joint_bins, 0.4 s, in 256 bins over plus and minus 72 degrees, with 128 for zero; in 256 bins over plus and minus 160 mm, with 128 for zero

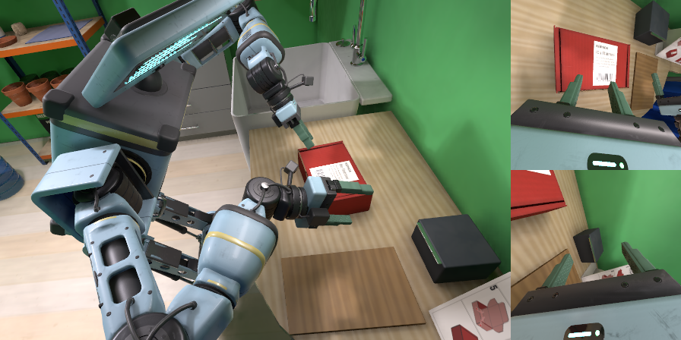R joints 126 66 -102 135 14 -64 -1, 570 -255 955, 94 8 -34, 34 2 94, 90. L joints 145 24 -104 116 74 -57 100, 510 -14 949, 47 -36 -80, -11 -93 35, 48. Torso joints 329. Base. Camera 415 -632 1460, -7 72 -69, 99 -3 -14

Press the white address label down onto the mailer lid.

128 128 128 128 128 128 128 208 137 151 126 144 134 125 119 188 129 128 128 128
